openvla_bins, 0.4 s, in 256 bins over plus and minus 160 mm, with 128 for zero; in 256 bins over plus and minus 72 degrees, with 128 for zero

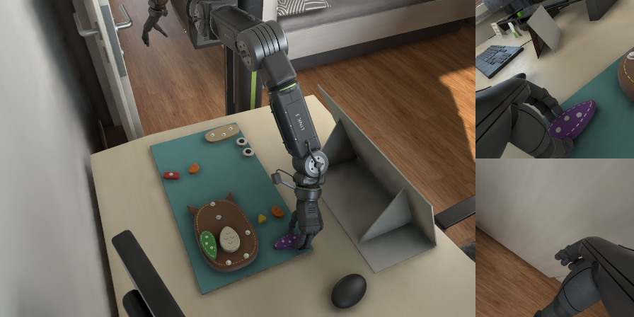R -387 -568 1709, 26 59 77, -90 44 -3, 81, tips 13 -10 103, 18 89 104, 3 90 105, -11 90 102, -24 88 86. L 143 202 906, -23 70 67, -24 -71 66, 30, tips 13 -17 104, 20 -60 105, 5 -58 105, -8 -34 53, -18 -33 48. Base. Camera 1571, 0 -67 -74

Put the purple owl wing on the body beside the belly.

128 128 128 128 128 128 255 128 128 128 128 128 128 128 128 128 128 128 128 128 128 128 127 119 118 128 127 127 36 128 127 128 128 129 128 128 129 128 128 128 127 128 128 126 128 128 128
